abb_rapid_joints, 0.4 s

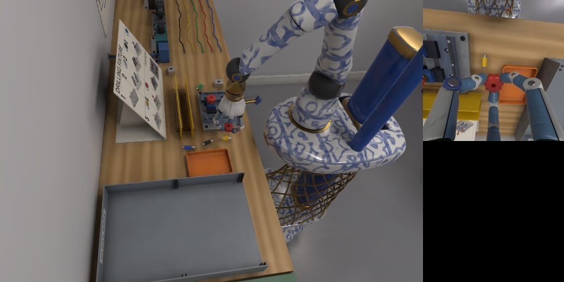R joints -38 16 -42 135 20 35 -84, 370 1 112, -1 1 -100, 44 90 1, 28, tips 0 -22 145, 19 11 146, -20 11 146. Torso joints 590. Base. Camera 607 651 910, -16 -59 -79, -98 17 7
MoveAbsJ [-37.9,15.9,-41.9,135.3,20.2,34.9,-83.5], vmax, fine, tool0;
g_MoveTo 28.4;
Set_thumb [0.0,-21.6,145.4];
Set_index [19.2,11.0,145.7];
Set_middle [-19.8,11.5,145.6];
Set_torso [590.0];
Set_base [0.0,0.0,0.0];

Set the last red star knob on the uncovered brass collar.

MoveAbsJ [-14.2,15.5,-37.9,134.6,17.1,34.6,-128.2], vmax, fine, tool0;
g_MoveTo 14.0;
Set_thumb [0.0,-0.9,135.4];
Set_index [-7.6,-4.1,128.8];
Set_middle [6.3,-3.4,129.6];
